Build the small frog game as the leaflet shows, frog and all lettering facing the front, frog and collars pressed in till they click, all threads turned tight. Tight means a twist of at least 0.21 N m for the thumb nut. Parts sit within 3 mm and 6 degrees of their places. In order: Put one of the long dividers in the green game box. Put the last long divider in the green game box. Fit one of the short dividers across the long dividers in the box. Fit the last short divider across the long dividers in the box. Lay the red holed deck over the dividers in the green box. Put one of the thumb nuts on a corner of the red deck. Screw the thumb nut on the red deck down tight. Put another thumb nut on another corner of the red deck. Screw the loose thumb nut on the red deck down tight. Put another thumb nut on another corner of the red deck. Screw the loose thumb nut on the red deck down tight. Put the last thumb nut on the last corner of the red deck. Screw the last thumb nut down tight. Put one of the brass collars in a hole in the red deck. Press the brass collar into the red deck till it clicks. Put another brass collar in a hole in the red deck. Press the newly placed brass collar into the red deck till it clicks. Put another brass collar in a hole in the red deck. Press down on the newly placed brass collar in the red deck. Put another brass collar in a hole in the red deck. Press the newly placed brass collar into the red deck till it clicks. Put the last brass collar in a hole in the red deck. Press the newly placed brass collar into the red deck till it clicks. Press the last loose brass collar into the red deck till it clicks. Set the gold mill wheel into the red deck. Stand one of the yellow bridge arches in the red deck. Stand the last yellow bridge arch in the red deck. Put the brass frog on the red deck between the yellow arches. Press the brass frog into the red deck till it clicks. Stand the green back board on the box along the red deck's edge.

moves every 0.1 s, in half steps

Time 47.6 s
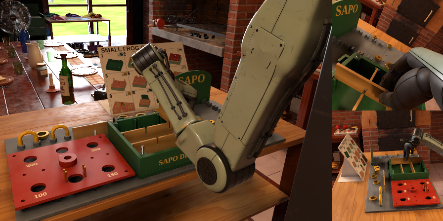C524 R512603473498598519585492551000t520545649i531565650m508564650r487551568e533588379

hold
R500508500498500500500
R500518500
R500522500
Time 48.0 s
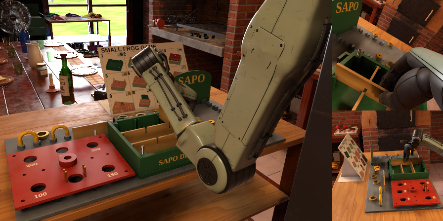C524 R512605473498598518585492551000t520545649i531565650m508564650r487551568e533588379

R500520500500498502500
R500518500
R500516500500500500500
R500510500
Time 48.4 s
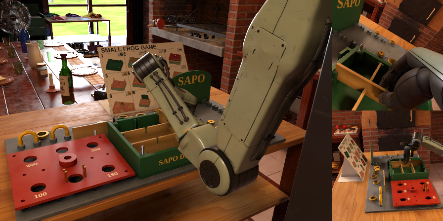C524 R511609473498598518585493552000t520545649i531565650m508564650r487551568e534588378

hold
hold
hold
R500508498
R500516498
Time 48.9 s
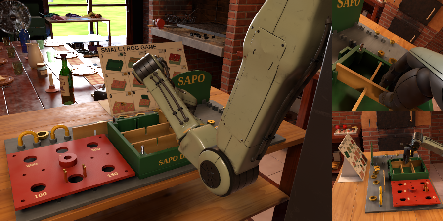C524 R511610473497598518585493552000t520545649i531565650m508564650r487551568e534588377

R500520500
R500518500
R500512500
R500508500
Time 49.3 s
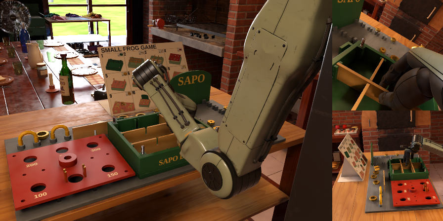C524 R511614473498598518585493552000t520545649i531565650m508564650r487551568e535589376

hold
R500502500
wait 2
R500500500t500510497i499495498m500494497
Rt500501500i500499500m500499500
R500498500t500499500i500501500m500501500
hold
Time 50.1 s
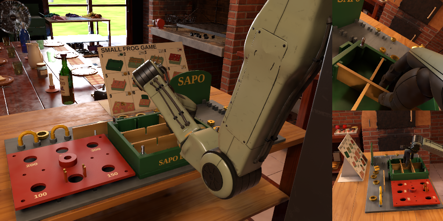C524 R512614473497598518585493552003t520543649i531566650m508565650r487551568e535589376

R500498500t500500499i500501499m500501499
Rt500499500i500501500m500501500
Rt500496500i500506500m500505500r500500501
Rt500493500i500508500m500509500r500498505
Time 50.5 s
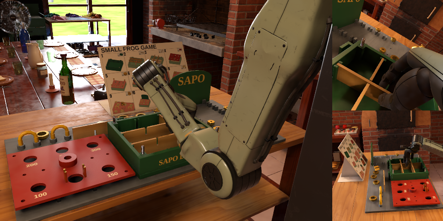C524 R512614473498598518585493552008t520541649i531568650m508568650r487551568e535589376

R500498500t499500500i500501500m500502500r500499506
R500484500t500499500i500502500m500502500r500499507
R500464500t500497500i500503500m500504500r500499506
R500444500t500497500r500499505
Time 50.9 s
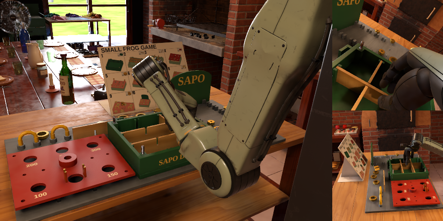C524 R512610473497598518585493552016t520538649i531573650m508573650r487549576e534588377

R498430502r500499503
R490434503498494498500
R479448505496484498500
R466472510496476498500
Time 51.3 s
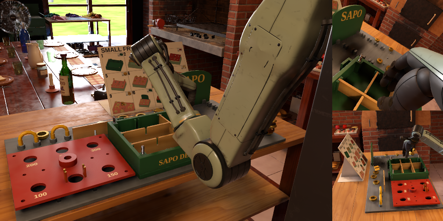C524 R509596474497598517582492557021t519536649i531576650m508577650r487548579e531587382

R458494513494470497500
R454504512494466497500
R452504512494466499500
R452504512494466499500
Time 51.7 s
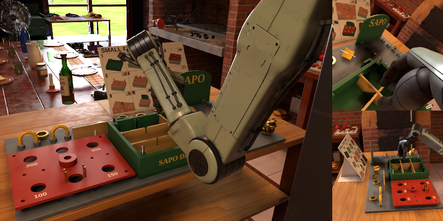C524 R499596476496599511565494575021t519536649i531576650m508577650r487548579e528586384

R452504512494466499500
R452506512494466497500
R452504512494466497500
R452504514494466499500
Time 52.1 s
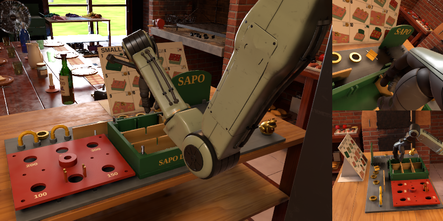C524 R490597478496600506546496589021t519536649i531576650m508577650r487548579e526584387

R452504514494466499500
R454504512496466499500
R454504512496466499500
R452504512494466499500
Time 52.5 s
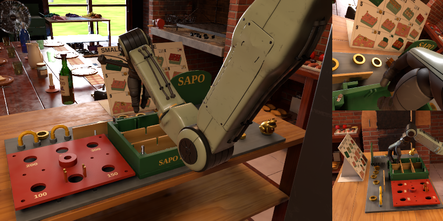C524 R478598481497600500518501598021t519536649i531576650m508577650r487548579e523582391

R452504512494466499500
R452506512494466499500
R452506514494466499500
R452504514494466499500
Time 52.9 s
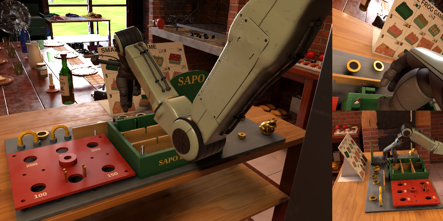C524 R467599484500600494492506599021t519536649i531576650m508577650r487548579e520579396

R452504512494466499500
R452504512494466497500
R452504512494466499500
R454504512494466499500
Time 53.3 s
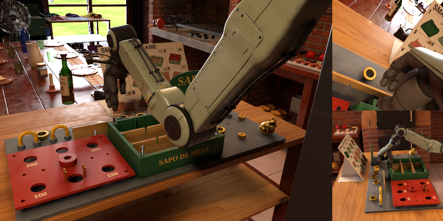C524 R456600486504599490466511593021t519536649i531576650m508577650r487548579e515574402

R458506511494468499500
R469522508496478499500
R481544504500490500500
R492548501500496502500
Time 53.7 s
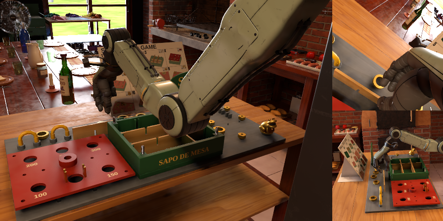C524 R449604488508599488451515586021t519536649i531576650m508577650r487548579e512571406

R498538500
R502522500
hold
hold
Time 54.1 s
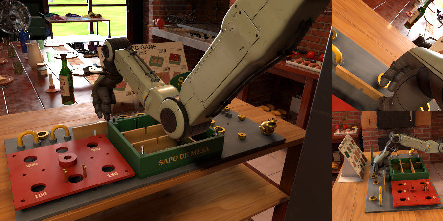C524 R449610488507599488450514585021t519536649i531576650m508577650r487548579e513572405

hold
R502514498t500504500i500498500m500497500
R502528500502500500500t500506500i500496500m500495500
R502532500t500506500m500495500
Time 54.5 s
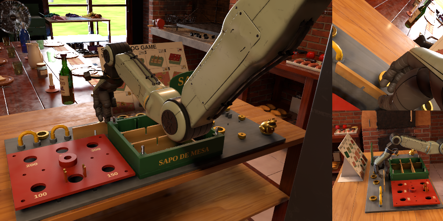C524 R449614488507599488450514585014t520540649i531573650m508573650r487548579e514573404

R500526500t500505500i500496500m500495500
R500520498t500505500i500496500m500495500
R500514500t500505500i500496500m500495500
Rt500505500i499495500m500495500
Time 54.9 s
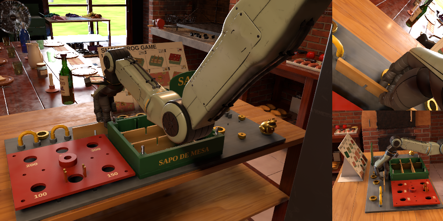C524 R449618488507599488450513585004t520545649i531568650m509568650r487548579e514574403

Rt500500499i499495500m500500499
Rt500505498i499499499m499497498
Rt501514495i499496498m499494497r500500498
R500496500t502522492i499493497m499490496r500500496
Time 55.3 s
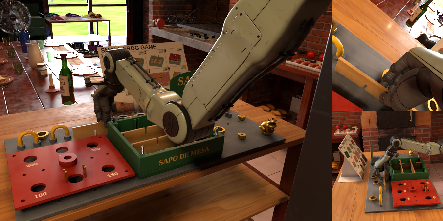C524 R449618488507599488450513585002t519546648i531567650m508567650r487548578e514574403

R500476500t503523491i498490496m499489495
R500452500t502521492r500500496
R502430502500502500500r500500497
R507422505500506500500r500500497
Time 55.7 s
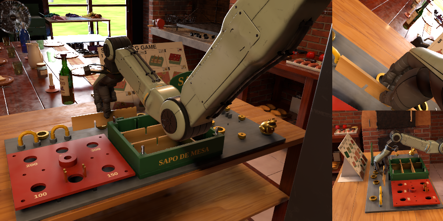C524 R449607488506599489451513586000t519547648i530567650m508566650r487548573e513573405

R513442510500518500500r500501497
R517472512500530500500
R518486514500534498500r500501497
R520484517502534498500
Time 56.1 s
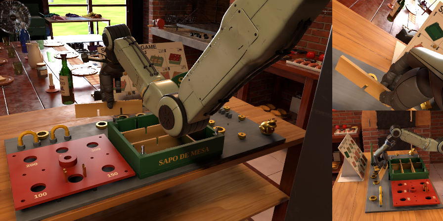C524 R453600491504599488471512595000t519547648i530567650m508566650r487550570e512571406

R522484517502534498500r500501498
R522484517502536498500
R522484517502536498500r500502499
R522486517500534498500
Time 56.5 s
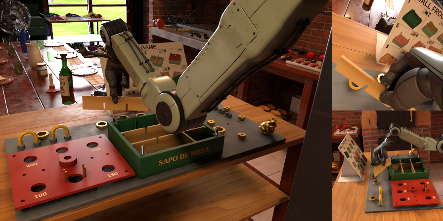C524 R457597495502599489495511599000t519547648i530567650m508566650r487551568e510569408

R522486517500534500500
R522486517502534500500
R524486517502534498500
R524484517502536498500
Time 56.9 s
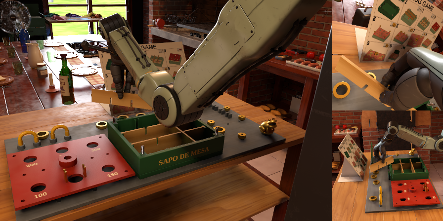C524 R463594499498599490525510596000t519547648i530567650m508566650r487552568e509567410

R522484517502536498500
R522486515500534498500
R522486515500534498500
R522484517502534498500
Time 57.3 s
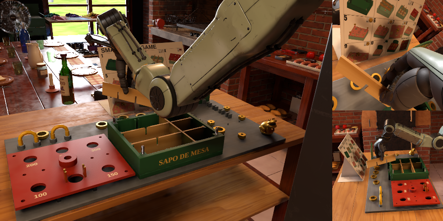C524 R468591503496600491550509586000t519547648i530567650m508566650r487552568e506563414

R522486517502534498500
R522484517502536498500
R522484515502536498500
R520486515500534500500t501520493
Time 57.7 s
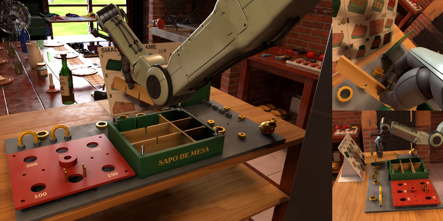C524 R473587506495600494572508569000t519547648i530567650m508566650r487552568e504558419

R520486517500534500500
R520488515502532498500
R517504512502526498500
R511520507500518500500
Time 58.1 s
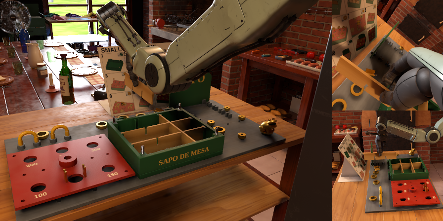C524 R477587510494600497585507552000t519547648i530567650m508567650r487552568e503552423

R506528503
R502530502
R502518500
hold
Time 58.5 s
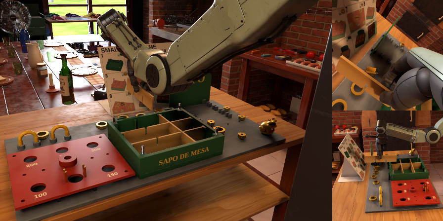C524 R477592510494600496586507550000t519547648i530567650m508567650r487552568e503552424

hold
R500500500
hold
B494500500
B482500500
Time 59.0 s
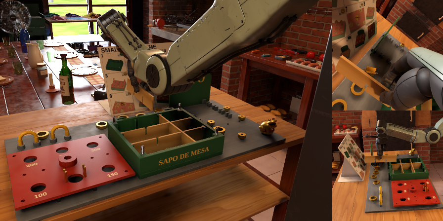C524 R477592510494600496586507550000t519547648i530567650m508567650r487552568e504553423

B470500501
B460500501
B453500501
B448500501
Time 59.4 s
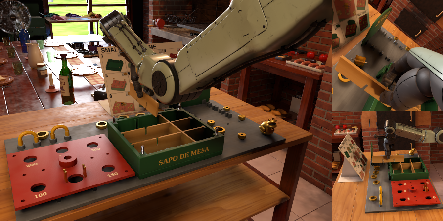C524 R482592493494600496586507550000t519547648i530567650m508567650r487552568e509552407

B446500501
B448500500
B453500500
B460500500
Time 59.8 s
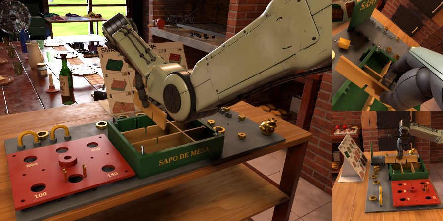C524 R489591471494600497586507550000t519547648i530567650m508567650r487552568e515553385

B470500500
B482500500
hold
hold
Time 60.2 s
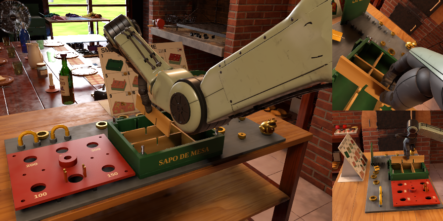C524 R491591462494600497586507551000t519547648i530567650m508567650r487552568e517553376

hold
hold
hold
hold
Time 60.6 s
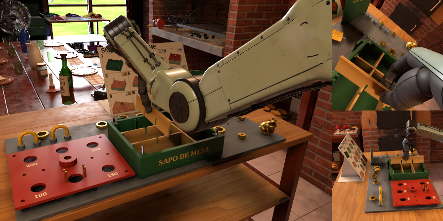C524 R491592463494600496586507550000t519547648i530567650m508567650r487552568e517553376

hold
hold
R500510500
R501516496
